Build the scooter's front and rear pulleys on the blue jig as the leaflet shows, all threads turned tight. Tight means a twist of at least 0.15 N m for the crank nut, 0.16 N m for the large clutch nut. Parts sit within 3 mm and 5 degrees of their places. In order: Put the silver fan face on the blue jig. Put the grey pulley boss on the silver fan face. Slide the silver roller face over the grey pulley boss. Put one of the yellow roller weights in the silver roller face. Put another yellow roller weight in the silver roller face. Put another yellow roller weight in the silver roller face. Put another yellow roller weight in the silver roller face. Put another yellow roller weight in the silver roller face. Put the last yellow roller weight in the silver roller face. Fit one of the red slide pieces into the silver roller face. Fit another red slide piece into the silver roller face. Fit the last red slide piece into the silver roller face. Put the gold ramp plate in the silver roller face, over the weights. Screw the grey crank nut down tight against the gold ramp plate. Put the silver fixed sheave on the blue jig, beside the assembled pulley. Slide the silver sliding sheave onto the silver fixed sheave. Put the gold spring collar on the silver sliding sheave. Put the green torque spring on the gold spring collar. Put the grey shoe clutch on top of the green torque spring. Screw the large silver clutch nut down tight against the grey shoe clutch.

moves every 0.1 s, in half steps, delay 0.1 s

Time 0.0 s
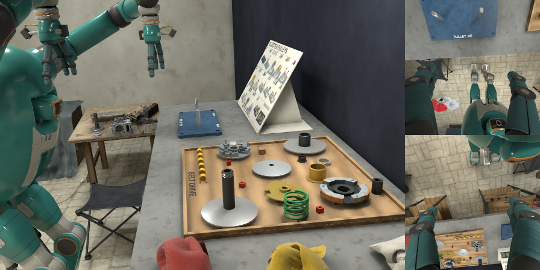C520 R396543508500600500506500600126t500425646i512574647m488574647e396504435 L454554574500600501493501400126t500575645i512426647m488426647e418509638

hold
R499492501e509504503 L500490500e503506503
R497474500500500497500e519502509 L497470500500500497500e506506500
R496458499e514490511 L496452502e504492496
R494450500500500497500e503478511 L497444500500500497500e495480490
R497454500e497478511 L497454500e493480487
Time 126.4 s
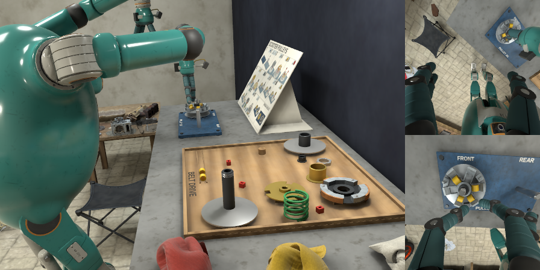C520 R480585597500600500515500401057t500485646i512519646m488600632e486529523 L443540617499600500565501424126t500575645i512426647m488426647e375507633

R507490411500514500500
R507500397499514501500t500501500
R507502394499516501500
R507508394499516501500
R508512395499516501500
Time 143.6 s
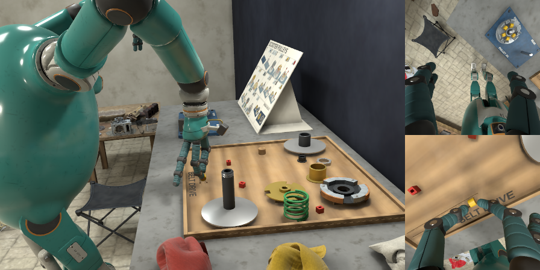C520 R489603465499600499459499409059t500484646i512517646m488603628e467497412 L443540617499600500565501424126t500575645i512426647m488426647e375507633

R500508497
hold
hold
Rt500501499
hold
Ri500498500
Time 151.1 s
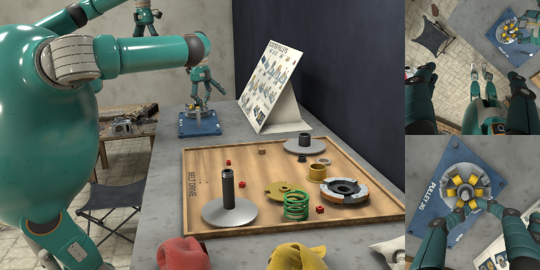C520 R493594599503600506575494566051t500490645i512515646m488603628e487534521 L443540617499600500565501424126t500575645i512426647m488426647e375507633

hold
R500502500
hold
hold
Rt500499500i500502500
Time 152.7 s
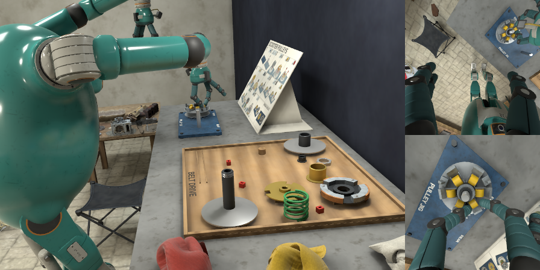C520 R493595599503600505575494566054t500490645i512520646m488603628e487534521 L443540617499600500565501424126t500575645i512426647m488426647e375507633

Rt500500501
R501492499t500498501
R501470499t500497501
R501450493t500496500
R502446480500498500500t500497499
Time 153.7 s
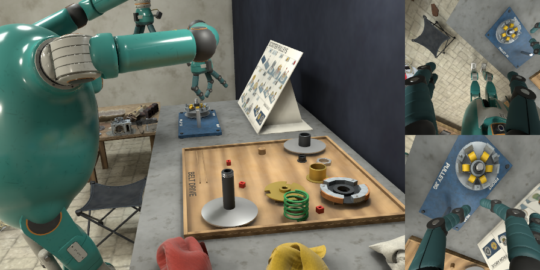C520 R495584584503600505573494568057t500488646i512521646m488603628e496529505 L443540617499600500565501424126t500575645i512426647m488426647e375507633

R515510393497496503500
R517514395497494503500
R518516396
R518516396497496500500
R518516393497494500500
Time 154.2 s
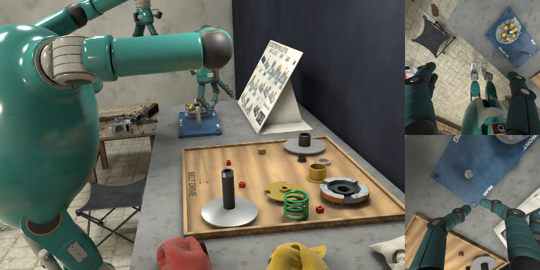C520 R500587554501600504570496571056t500489645i512521646m488603628e504529477 L443540617499600500565501424126t500575645i512426647m488426647e375507633

R518516393496494502500
R517516395496496502500
R517514395499496501500
R518514393499494501500
R518510393497494500500
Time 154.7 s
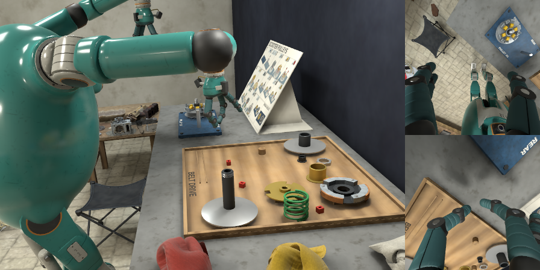C520 R504591524500600502566498575056t500489645i512521646m488603628e501526448 L443540617499600500565501424126t500575645i512426647m488426647e375507633

R517508395497496500500
R517506395499496501500
R517508395499494501500
R514514406497496500500
R511522433497498500500
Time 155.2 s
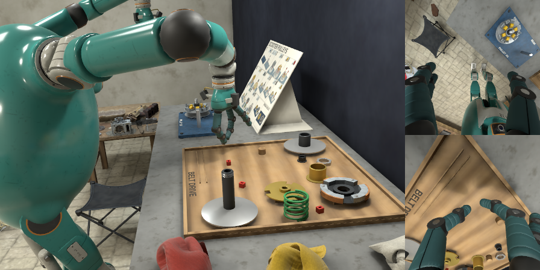C520 R509594495500600501562499578056t500489645i512521646m488603628e488515425 L443540617499600500565501424126t500575645i512426647m488426647e375507633

R506526462497498500500
R504524484
R501518496
R500510500
hold
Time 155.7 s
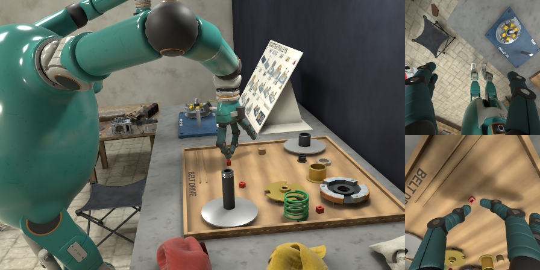C520 R510600485499600499561501579056t500489645i512521646m488603628e484512421 L443540617499600500565501424126t500575645i512426647m488426647e375507633

hold
Rt500495500i500495500
hold
Rt500496500
hold
hold
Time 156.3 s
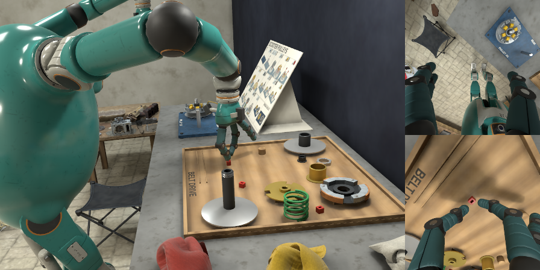C520 R510600485500600499561501579058t500484645i512516646m488603628e484512421 L443540617499600500565501424126t500575645i512426647m488426647e375507633

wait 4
R500496500500512500500
R500492500500524500500
R500492500500530500500
R500496500500534500500
R500496500500534500500
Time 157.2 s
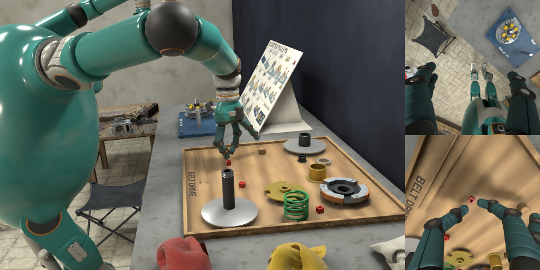C520 R510599485500600499572501569058t500484645i512516646m488603628e484512421 L443540617499600500565501424126t500575645i512426647m488426647e375507633

R499496499501534501500
R499496499501536501500
R497496500500536500500
R497498500499534499500
R497498500500534500500
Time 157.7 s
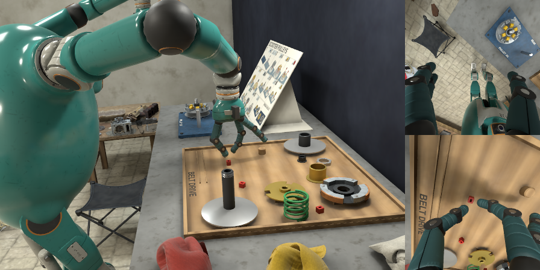C520 R510598485499600500591501541058t500484645i512516646m488603628e483511421 L443540617499600500565501424126t500575645i512426647m488426647e375507633

R496498499500534500500
R497498497500534500500
R497498497500534500500
R497498500500536500500
R497500500500536500500
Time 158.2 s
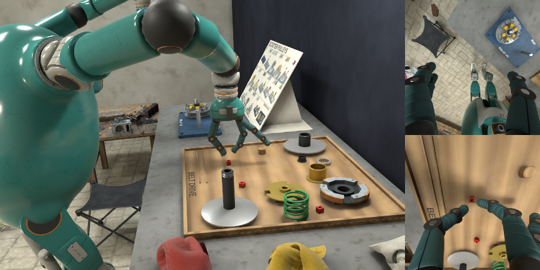C520 R509597484499600500600501509058t500484645i512516646m488603628e483510420 L443540617499600500565501424126t500575645i512426647m488426647e375507633

R497504500500534500500
R499504499500534500500
R499504499500534500500
R499504499500536500500
R500506500500534500500
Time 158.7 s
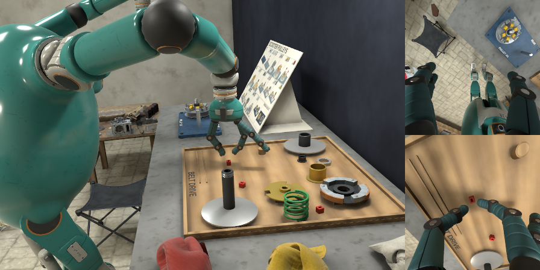C520 R509598484499600500597500475058t500484645i512516646m488603628e483511420 L443540617499600500565501424126t500575645i512426647m488426647e375507633

R500508500500522500500
R500512500500510500500
hold
hold
hold
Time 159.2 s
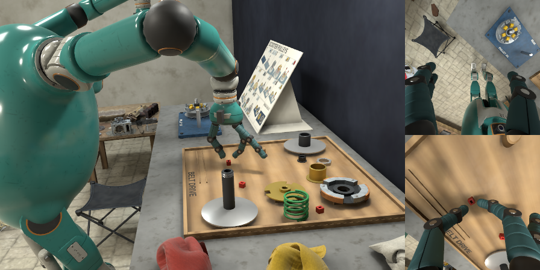C520 R509600484499600500591501458058t500484645i512516646m488603628e483511420 L443540617499600500565501424126t500575645i512426647m488426647e375507633

hold
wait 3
R497512500500502500500
R496522499
R497520500
R500514500
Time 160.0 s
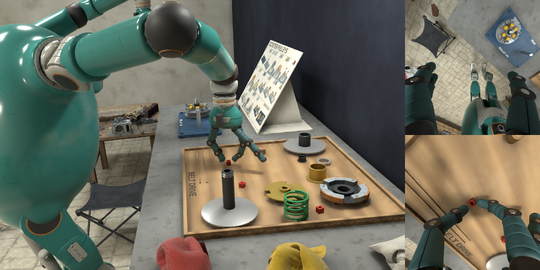C520 R508603484499600500590501457058t500484645i512516646m488603628e484512420 L443540617499600500565501424126t500575645i512426647m488426647e375507633

R503510500
R503508500
hold
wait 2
Rt500502501i500496499
Rt500504500
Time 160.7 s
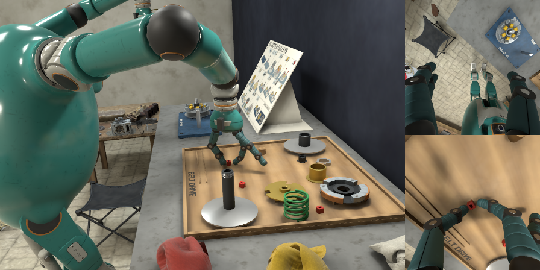C520 R508605484499600500590500457058t500484645i512516646m488603628e485514421 L443540617499600500565501424126t500575645i512426647m488426647e375507633

hold
Ri500497499
Ri500497499
hold
Ri500497500
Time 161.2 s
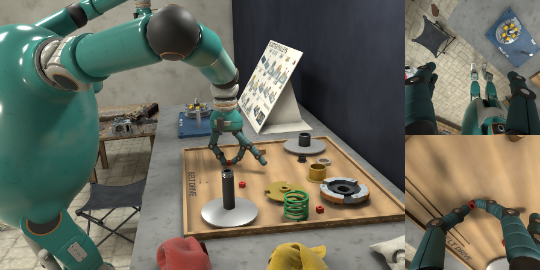C520 R508605484499600500590501457053t500487646i512512645m488603628e485514421 L443540617499600500565501424126t500575645i512426647m488426647e375507633

hold
hold
R500480503500502500500
R499462513
R493458543500504500500e513498518
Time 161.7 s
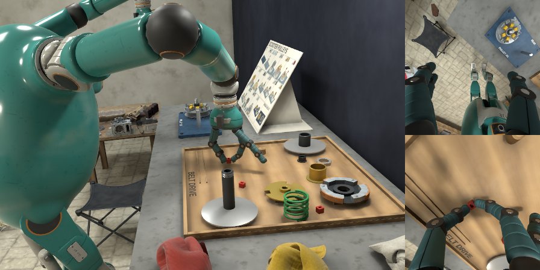C520 R508602484499600500590501456053t500487646i512512646m488603628e484513421 L443540617499600500565501424126t500575645i512426647m488426647e375507633

R488466574500508500500
R486476594500510500500
R484484601500510500500
R483486605501510501500
R483486605501510501500
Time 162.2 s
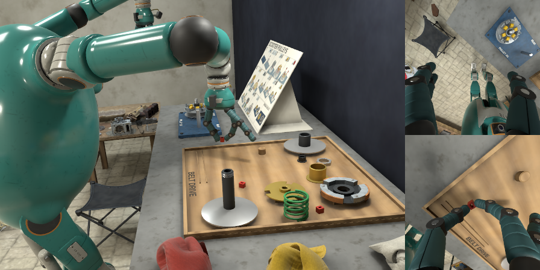C520 R505595507499600500586500450053t500487646i512511646m488603628e493519432 L443540617499600500565501424126t500575645i512426647m488426647e375507633

R484484604500510500500
R483482605500510500500
R482480604503510500500e523514598
R483480602503510500500
R483478602500510500500
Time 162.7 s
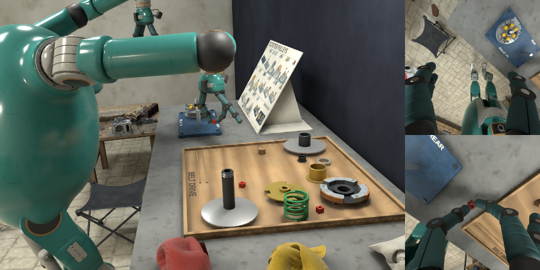C520 R500589536499600501581501441053t500487646i512511646m488603628e503528458 L443540617499600500565501424126t500575645i512426647m488426647e375507633

R483478602500510500500
R483480602501510499500
R483482602501510499500
R483484602500510500500
R482488604501510501500
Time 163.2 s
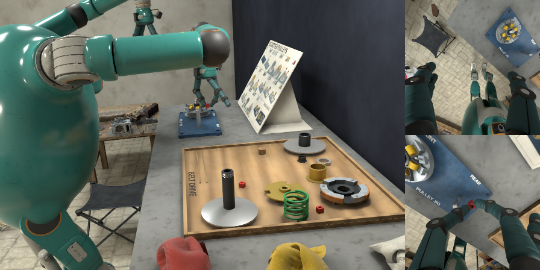C520 R496584565499600500575501434053t500487646i512511646m488603628e503529487 L443540617499600500565501424126t500575645i512426647m488426647e375507633

R483490605503510500500
R484492604501508499500
R484492604501508499500
R486494602501510499500
R487498592501510499500
